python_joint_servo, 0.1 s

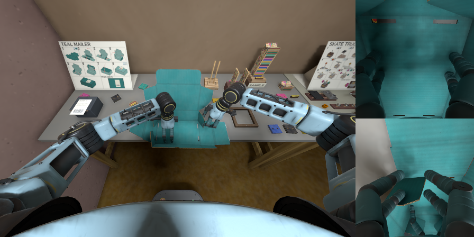R joints 70 51 -85 101 84 -68 -126, 482 -157 882, 6 28 -96, -99 10 -4, 30, tips 19 -23 131, 19 23 131, -19 23 131, -19 -25 131. L joints 54 20 -71 89 56 -93 -119, 453 46 835, 0 0 -100, 100 -2 0, 105, tips 18 61 131, 19 -61 131, -19 -61 131, -19 61 131. Torso joints 717. Base. Head 0 54. Camera 124 -2 1407, 58 0 -81, 0 -100 0
right.servo_j([1.225, 0.887, -1.481, 1.758, 1.460, -1.180, -2.205])
right.gripper.move(0.030)
right.move_thumb(0.019, -0.023, 0.131)
right.move_index(0.019, 0.023, 0.131)
right.move_middle(-0.019, 0.023, 0.131)
right.move_ring(-0.019, -0.025, 0.131)
left.servo_j([0.937, 0.356, -1.248, 1.557, 0.981, -1.620, -2.079])
left.gripper.move(0.105)
left.move_thumb(0.018, 0.061, 0.131)
left.move_index(0.019, -0.061, 0.131)
left.move_middle(-0.019, -0.061, 0.131)
left.move_ring(-0.019, 0.061, 0.131)
torso.move(0.717)
base.move(0.000, 0.000, 0.000)
head.move(-0.001, 0.949)

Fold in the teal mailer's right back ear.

right.servo_j([1.225, 0.830, -1.517, 1.829, 1.309, -1.160, -2.091])
right.move_ring(-0.019, -0.022, 0.130)
left.servo_j([0.931, 0.354, -1.254, 1.542, 0.976, -1.609, -2.085])
left.gripper.move(0.102)
left.move_thumb(0.018, 0.060, 0.131)
left.move_index(0.019, -0.058, 0.132)
left.move_middle(-0.019, -0.059, 0.131)
left.move_ring(-0.019, 0.060, 0.132)
